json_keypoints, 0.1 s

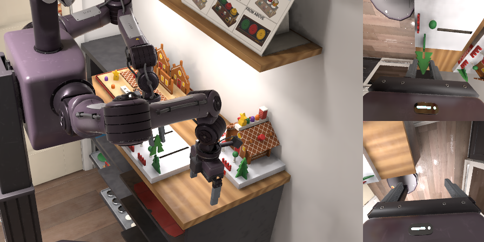R 363 -400 192, 0 0 -100, 0 -100 0, 110. L 349 -113 154, 4 -34 -94, 99 10 0, 30. Base. Camera -206 -1249 1169, 40 70 -59, 89 -45 6
{"right": {"points": [363.4, -400.3, 311.5, 363.1, -335.1, 191.6, 363.1, -465.1, 191.4]}, "left": {"points": [344.6, -72.1, 266.4, 374.4, -110.5, 153.8, 324.2, -115.7, 153.6]}, "base": [0.0, 0.0, 0.000]}

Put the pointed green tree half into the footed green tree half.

{"right": {"points": [363.1, -400.7, 311.3, 363.0, -335.5, 191.4, 363.0, -465.5, 191.3]}, "left": {"points": [344.6, -72.6, 262.2, 358.9, -111.5, 149.1, 338.9, -113.6, 149.1]}, "base": [0.1, 0.0, 0.000]}
